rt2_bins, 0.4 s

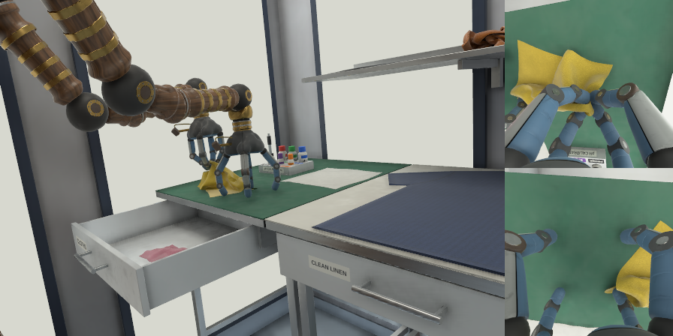R 694 20 825, -5 -7 -100, 66 75 -8, 138, tips 0 -79 179, 79 0 179, 0 78 178, -79 0 179. L 717 265 874, 0 -12 -99, -62 78 -9, 5, tips 0 14 174, 12 2 173, -1 -10 173, -9 1 172. Base. Camera 1 -883 1083, 61 77 -17, 77 -63 -11

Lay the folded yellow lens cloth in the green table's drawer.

0 139 131 127 128 128 128 71 128 128 128 128 128 128 127 129 129 128 128 128 128 128 128 128 128 128 255 128 128 128 128 128 128 128 128 128 128 128 128 128 128 128
